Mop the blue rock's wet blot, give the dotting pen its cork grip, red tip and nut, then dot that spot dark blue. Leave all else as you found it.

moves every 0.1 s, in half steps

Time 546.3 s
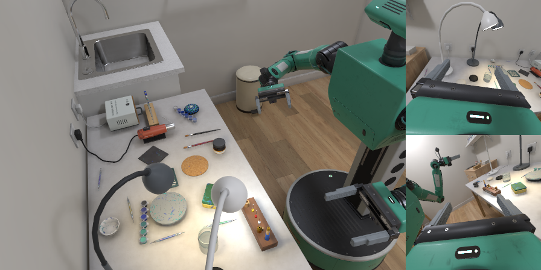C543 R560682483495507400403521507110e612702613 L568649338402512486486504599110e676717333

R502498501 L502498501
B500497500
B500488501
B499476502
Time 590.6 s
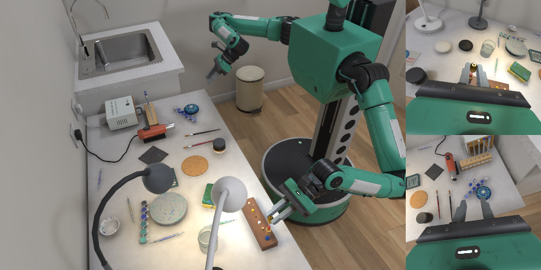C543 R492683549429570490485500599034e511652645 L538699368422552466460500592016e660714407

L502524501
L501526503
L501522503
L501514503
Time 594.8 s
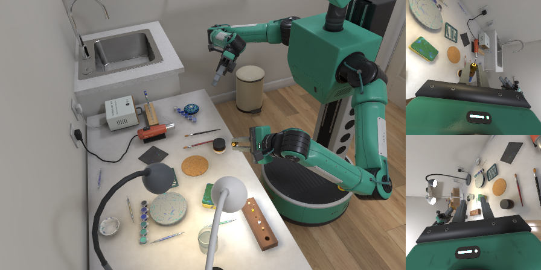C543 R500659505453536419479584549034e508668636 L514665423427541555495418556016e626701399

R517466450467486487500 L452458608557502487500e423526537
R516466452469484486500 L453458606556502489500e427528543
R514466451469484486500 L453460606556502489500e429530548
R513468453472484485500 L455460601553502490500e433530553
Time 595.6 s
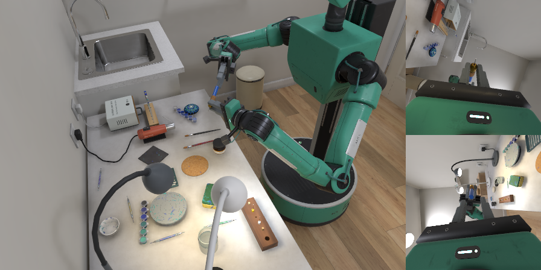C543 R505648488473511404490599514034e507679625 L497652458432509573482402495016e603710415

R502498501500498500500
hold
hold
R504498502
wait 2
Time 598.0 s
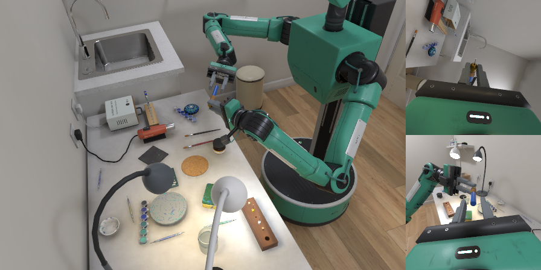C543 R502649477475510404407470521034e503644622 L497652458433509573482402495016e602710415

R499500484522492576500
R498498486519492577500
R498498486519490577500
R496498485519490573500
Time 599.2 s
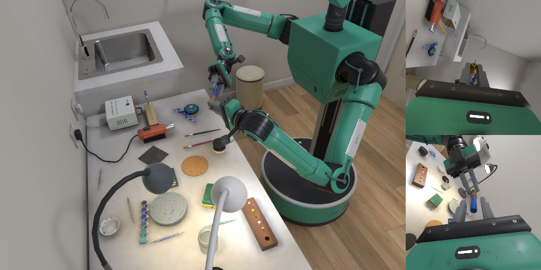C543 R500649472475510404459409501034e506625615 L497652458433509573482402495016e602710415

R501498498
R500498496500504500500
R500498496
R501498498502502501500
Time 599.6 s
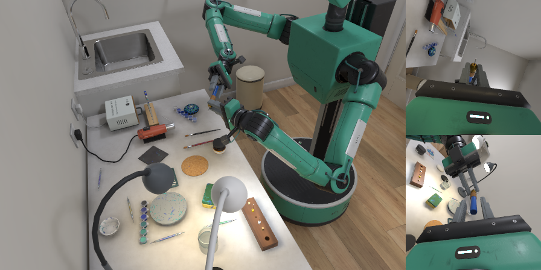C543 R500649470473510404459409501034e506624614 L497652458433509573482402495016e602710415

hold
hold
R501498503498500499466
hold
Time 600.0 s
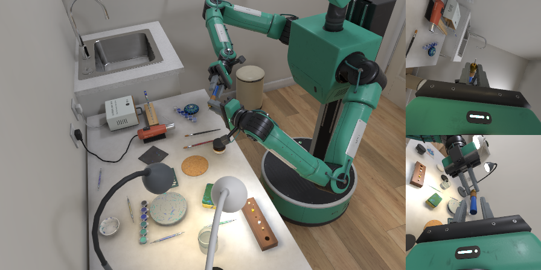C543 R500649470473511404460409501033e506624614 L497652458433509573482402495016e602710415

R501498503500500500500
hold
R504498502499502493500
R502498501487506457500
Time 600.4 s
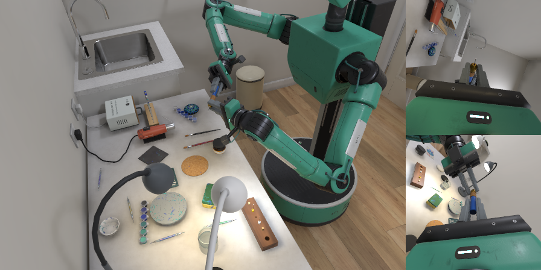C543 R500649470472511405455411503013e506624614 L497652458433509573482402495016e602710415

R502498501475510416500e482574509
R501498503468512393500
R501498503468514388500
R501496503469514391500
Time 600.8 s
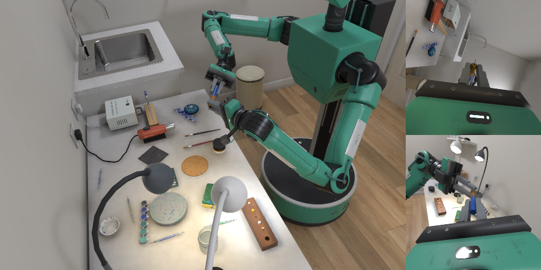C543 R500649470472511404411459521013e503639615 L497652458433509573482402495016e602710415

R501496503469514391500
R499496502468514393500
R499496502468514390500
R499496502468514390500
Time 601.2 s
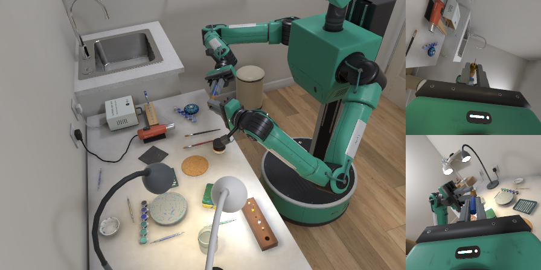C543 R500649470473511404413539529013e502657614 L497652458432508573482402495016e602710415

R499496502468516390500e509608476
R499496502468516390500
R501496503468514390500
R501498503468514393500
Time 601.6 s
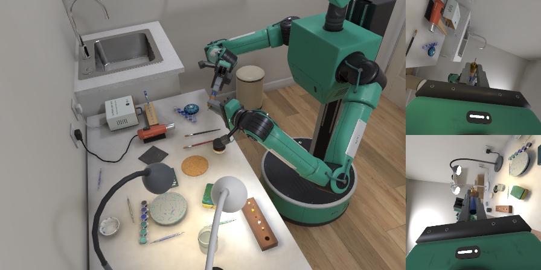C543 R500649470472511405482597517013e504677609 L497652458432508573482402495015e602710415

R501496503469514391500
R502496501469514391500
R502496501468514390500
R501498503467514392500
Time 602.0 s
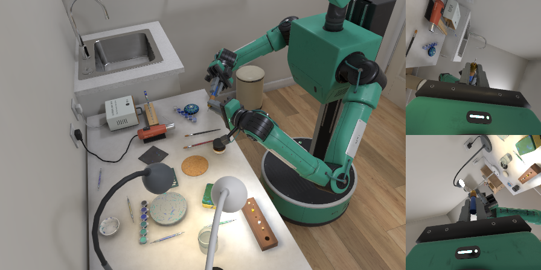C543 R500649470472512405558581493013e511696599 L497652458433509573482402495015e602710415

R501498503467514392500
R501496503468514390500
R501496503468514390500
R501496503468514390500e569566418
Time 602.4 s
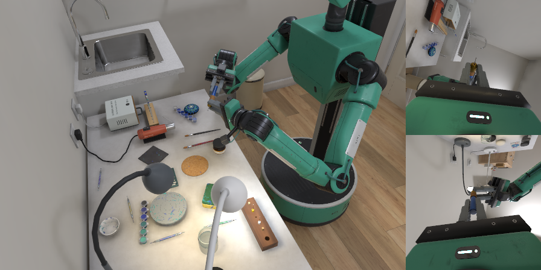C543 R500649470473512405596512474013e522711585 L497652458433509574482402495015e602710415

R501496503467514392500
R501496503467514392500
R501496503470514400500
R500498504479510435500
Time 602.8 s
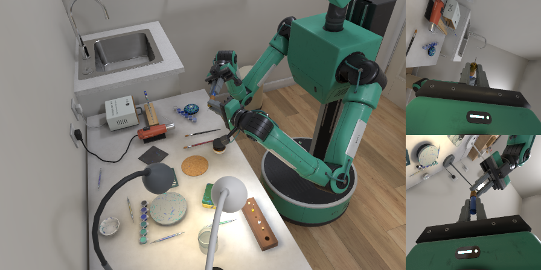C543 R500649470473512404579446471013e537721568 L497652458433508574482402495015e602710415

R500498504490506473500
hold
hold
L504498502500498500510
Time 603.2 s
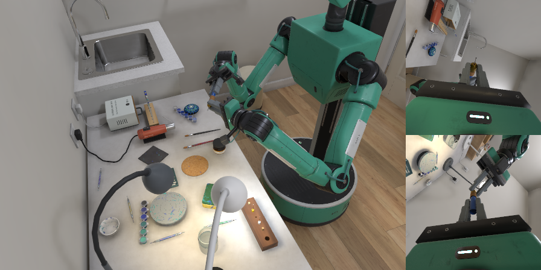C543 R500649470473511404571435472013e540723565 L497652458433509574482402495015e602710415

R501496503
R503496504501500503500
hold
L500496504500502500500
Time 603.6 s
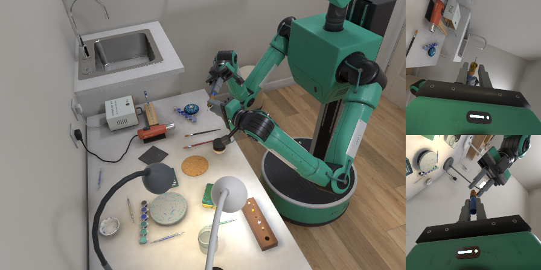C543 R500649470473512405571436472013e539723565 L497652458432509573482402495025e603710415

R502498501 L500496504500504500500
L500498504502508501500
L500500504504516502500
L499498506504522502500
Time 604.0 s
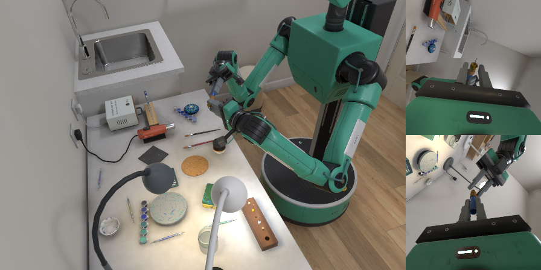C543 R500649470473512404571436472013e539722565 L497652458437507577482402494025e601710416

L497498505504526502500
L499496506504524502500
L500498504504520500500
L501498503502514501500
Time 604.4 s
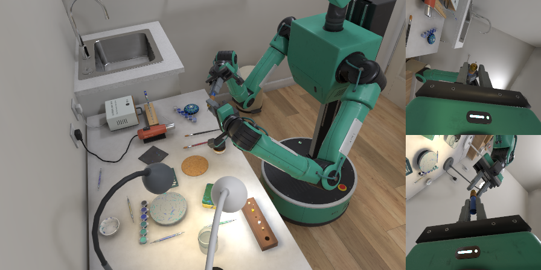C543 R500649470473512404572436472013e539722565 L496652459451504587482402494025e595708418

hold
hold
hold
L503498504500500500474
hold
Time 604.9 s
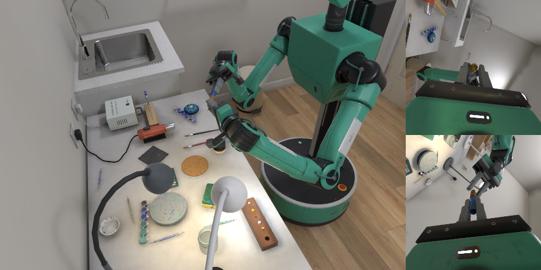C543 R500649470473512404572436472013e539722565 L496652459453504588482402495025e594708418

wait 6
L500498504
hold
hold
hold
R501496503498500499510
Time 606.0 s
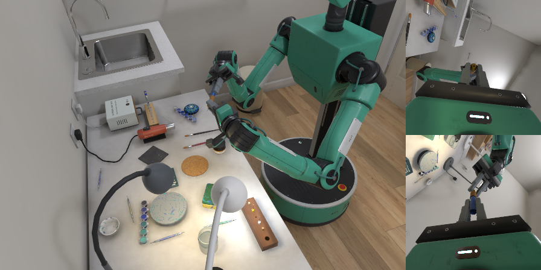C543 R500649470473512405572436472013e539722565 L496652459453504588482402495015e594708419

hold
R501498503
hold
R504498502506498525500
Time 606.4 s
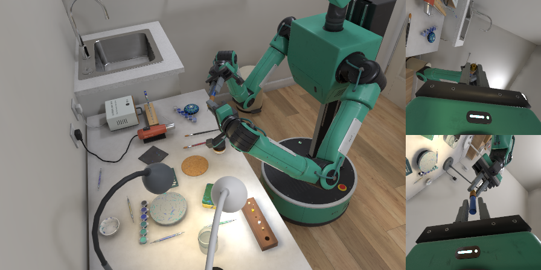C543 R500649470473511404571436472023e539723565 L496652459453504588482402495015e594708419

R504498502520492567500
R501498503529488599500
R500498504531488609500
R503498504531486609500e432450579
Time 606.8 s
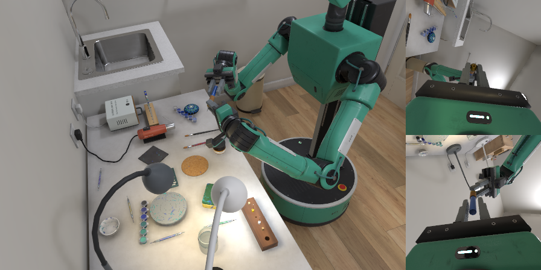C543 R500649470472511405595493471023e527716579 L496652459453504588482402495015e594708419

R503498504532486610500
R501498503532486612500
R501498503530486611500
R503498504531486609500
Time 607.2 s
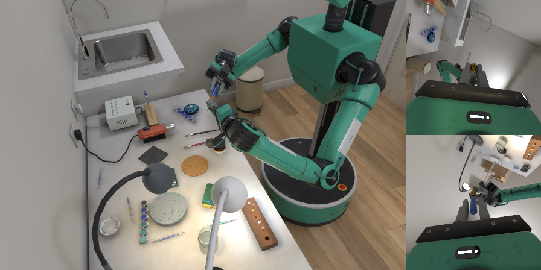C543 R500649470472511405571569487023e514703594 L496652459453504588482402495015e594708418

R503498504531488609500
R504498502532488612500
R504498502531486609500
R502498501532486610500
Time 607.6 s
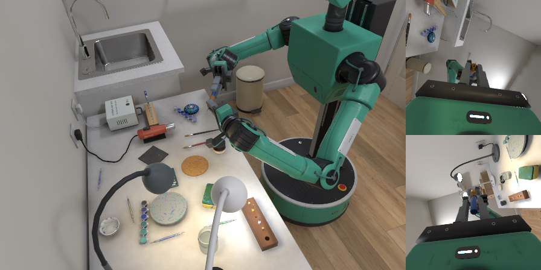C543 R500649470472511405500599511023e506685605 L496652459453504588482402495015e594708418

R501498503532486610500
R504498502531486609500
R504498502530486611500
R504500502531486609500
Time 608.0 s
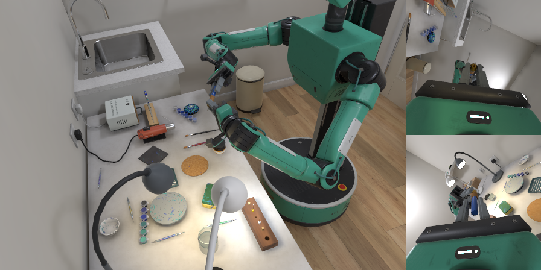C543 R500649470472510405429565528023e502665612 L496652459453504588482402495015e594708418

R501498503532488610500
R502498501532488612500
R504498502531486609500
R504500502531486609500e506420501
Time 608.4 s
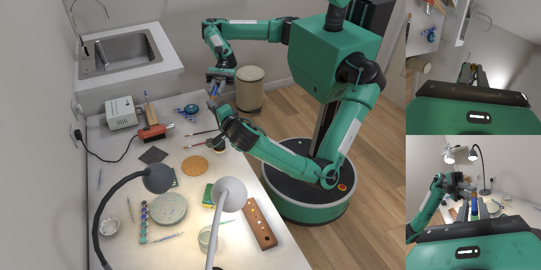C543 R500649470472510404404487527023e502646615 L496652459453504588482402495015e594708418

R501498503532486610500
R502500501532486610500
R502496501532486612500
R504500502524490586500
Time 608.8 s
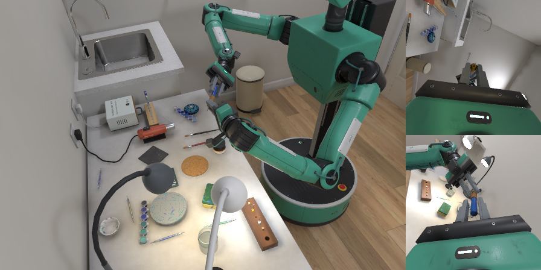C543 R500649470473511404443418507023e505628614 L496652459453504588482402495015e594708418

R504498502513496543500
hold
hold
R501498503499500497500
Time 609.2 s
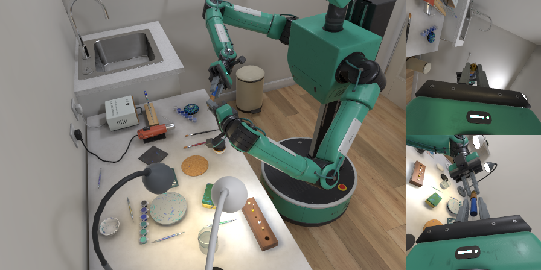C543 R500649470472511404460408501023e506624613 L496652459453504588482402495015e594708418

R502498501499500497477
hold
R502498501500500500500
hold
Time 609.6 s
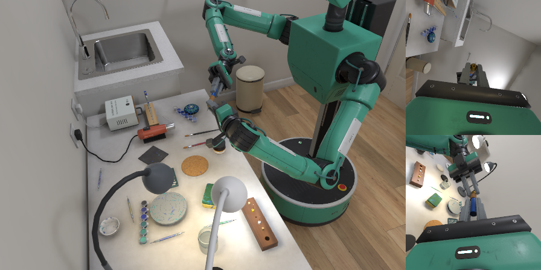C543 R500649470473511404459409501013e506624613 L496652459453504588482402495015e594708418

R501498503499500493500
R502498501487504457500
R502498501475510416500e482572509
R501500503470512393500
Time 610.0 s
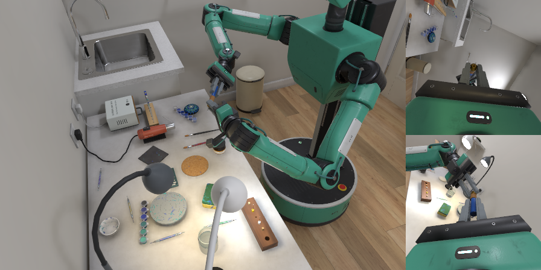C543 R500648470472510404428432514013e504631614 L496652459453504588482402495015e594708418

R501498503470512389500
R504498502468512388500
R504498500468514388500 L504496502500500500500
R504500502470512389500
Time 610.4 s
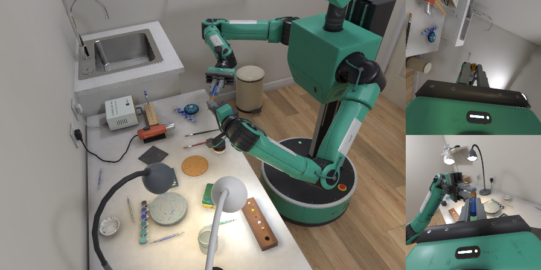C543 R500648470472510405405509529013e502649615 L496652459454504588482402495015e594708418

R504500502470512389500e500594485
R504500502470512389500
R504498500468512388500
R504498500468512390500
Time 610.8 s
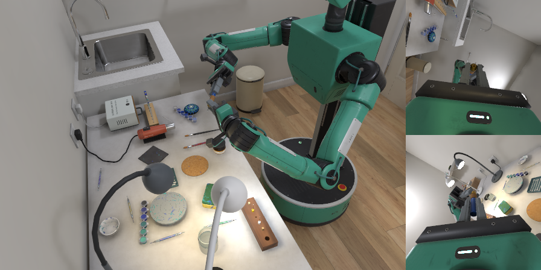C543 R500649470471511405445579526013e502668611 L496652459454504589482402495015e594708418

R504498500468512390500
R504498500469512391500
R504496500468512390500
R504496500468512388500
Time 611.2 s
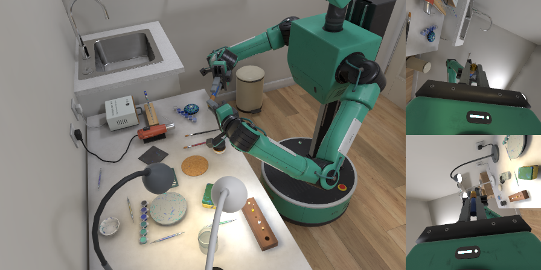C543 R500649470471511405521598505013e507688604 L497652459454504589482402495015e594708418

R504496500468512390500
R504496500468512390500
R504496500468512390500
R504494502468512390500e559578426
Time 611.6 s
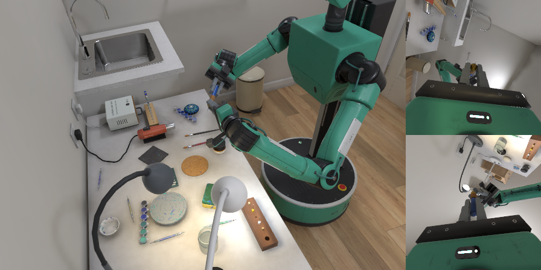C543 R500649470472512405583552482013e516705592 L496652459453503588482402494015e594708418

R504494502468512390500
R502494501466512389500
R502494501465512391500
R501494503467512392500
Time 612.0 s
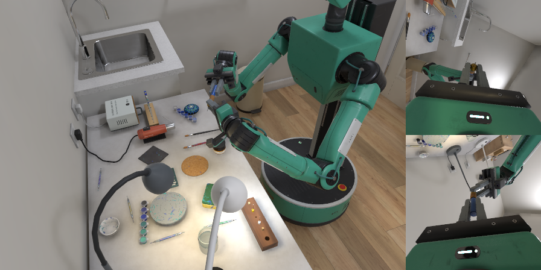C543 R500649470472512405594482471013e530718575 L496652459453503588482402494015e594708418

R501494503469512397500
R501496503480508433500
R501496503489504475500
hold
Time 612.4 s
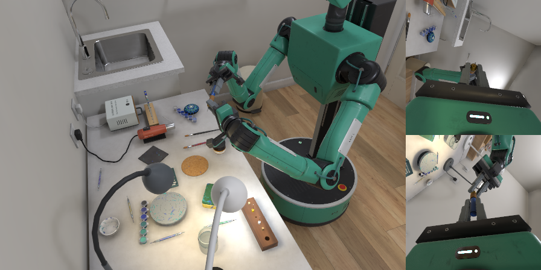C543 R500649470473512404571436472013e540723564 L496652459453503588482402494015e594708419

hold
R501496503499500502510
hold
hold
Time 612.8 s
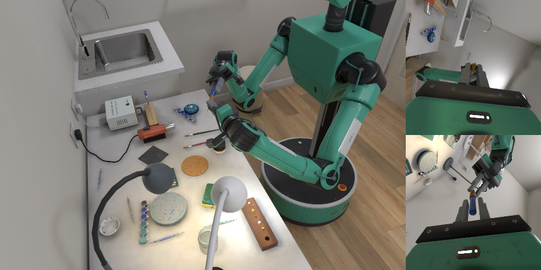C543 R500649470473512404571436472023e539723564 L496652459453504588482402495015e594708418

hold
R501498503501500507500
R503498504513496543500
R503496504525490584500
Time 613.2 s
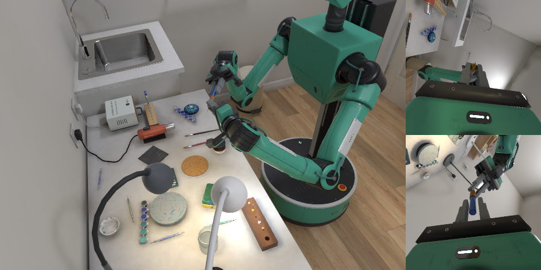C543 R500649470472512405583453470023e537722567 L496652459453504588482402495015e594708418

R501498503530486607500e429462582 L500498504
R501498503532486612500
R504498502530486611500
R503498504530486611500
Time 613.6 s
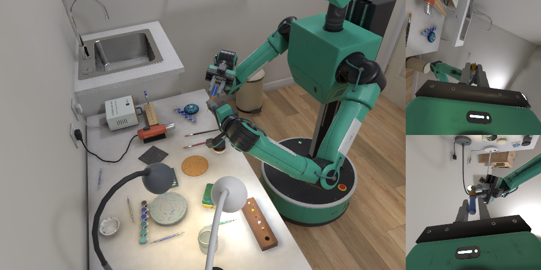C543 R500649470472511405591534477023e522712584 L496652459453504588482402495015e594708418

R503498504532488610500
R503498504532488610500
R504498502532486612500
R501498503531486609500
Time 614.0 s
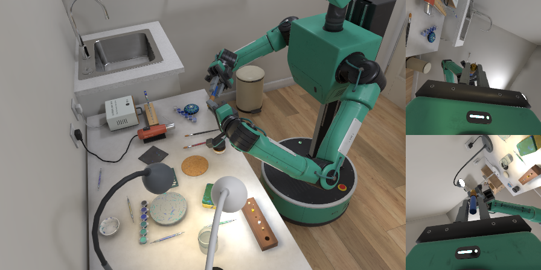C543 R500649470472511405548588496023e511697598 L496652459453504588482402495015e594708418

R501498503531486609500
R502498501531486609500
R504498502531486609500
R504498502531486609500
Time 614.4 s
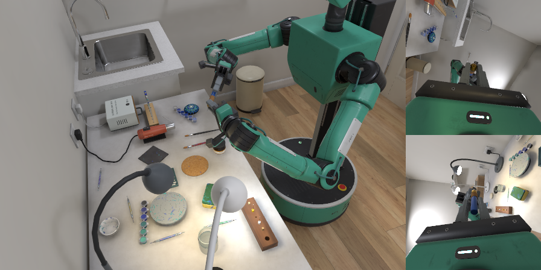C543 R500649470472511405461590521023e504678608 L496652459453504588482402495015e594708418

R503498504532486612500
R502498501532488610500
R502498501531488609500
R502498501531486609500
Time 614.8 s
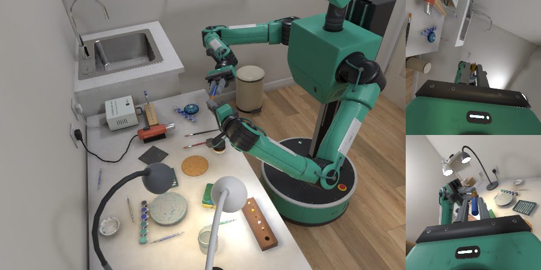C543 R500649470472510405409529530023e502658613 L496652459453504588482402495015e594708418

R504500502531486609500
R504498502532486612500e505414504
R504500502532486610500
R501498503532486610500
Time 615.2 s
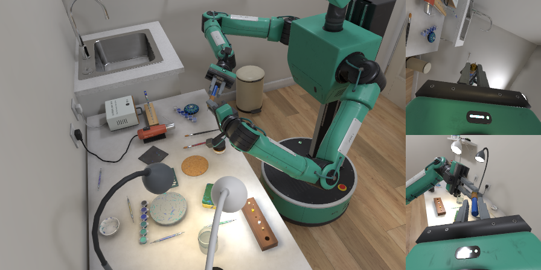C543 R500649470473511404416448518023e502640615 L496652459453504588482402495015e594708418

R502498501531488609500
R502498501529488604500
R504500502520492567500
hold
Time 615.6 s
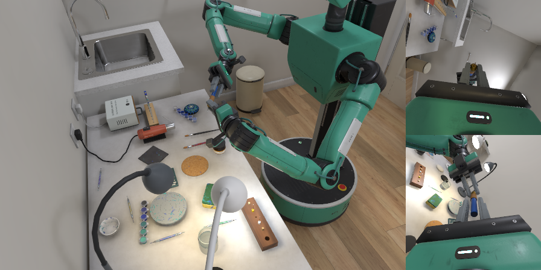C543 R500649470473511404460408501023e506624613 L496652459453504588482402495015e594708418

hold
hold
hold
R502496501500500500477
hold
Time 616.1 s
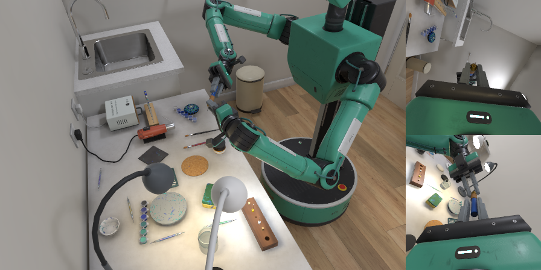C543 R500648470473511404460409501013e506624613 L496652459453504588482402495015e594708418

hold
hold
R502500501497500492500
R502498501487504457500
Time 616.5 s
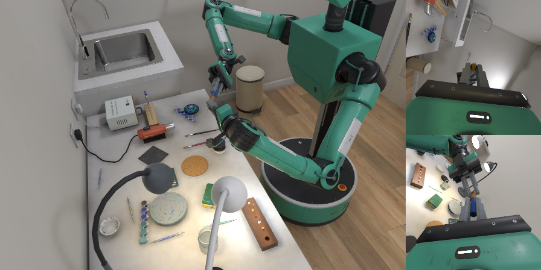C543 R500649470473511404455411503013e506624613 L496652459453504588482402495015e594708418

R502498501475510416500e483570508
R503498504470512393500
R503498504468514388500
R504498502470512389500e488594501
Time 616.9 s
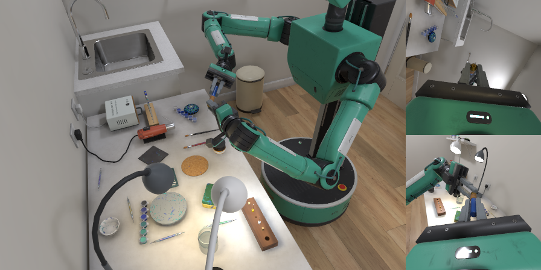C543 R500648470472511405408468524013e503639615 L496652459454504589481402495015e594708418

R504500500468512388500
R504500500468512390500
R504500500468512390500
R506498501470512389500
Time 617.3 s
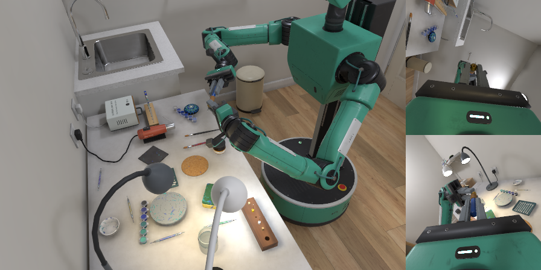C543 R500649470471510405418548530013e502660613 L496652459454504589482402495015e594708418

R506498501468510388500
R506498501468510388500
R506498501468510390500
R507498499468512390500
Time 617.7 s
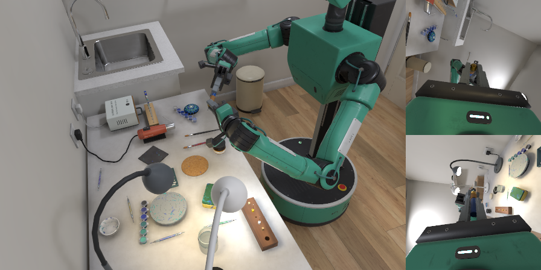C543 R500649470471511405481597517013e504679608 L497652459454504589482402495015e594708418

R507496499468512390500
R507496499468510390500
R504496500467510387500
R504496500467512387500
